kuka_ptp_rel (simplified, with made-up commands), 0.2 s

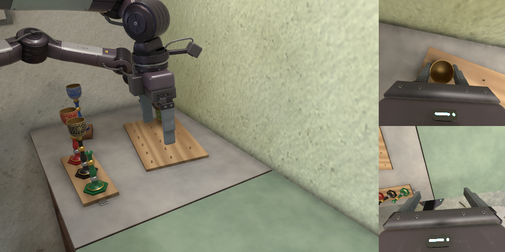R joints 147 28 -144 87 -75 49 132, 527 -263 1111, 0 0 -100, 0 -100 0, 110. L joints 95 29 -125 47 -42 6 -51, 762 357 873, 51 10 -86, 19 -98 0, 52. Torso joints 688. Base. Camera 320 -886 1406, 37 83 -42, 90 -43 -6

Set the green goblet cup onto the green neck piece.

L: PTP_REL {A1 0.81, A2 0.29, A3 0.10, A4 0.63, A5 -0.65, A6 -0.02, A7 -0.04}
L: GRIP(48.0)
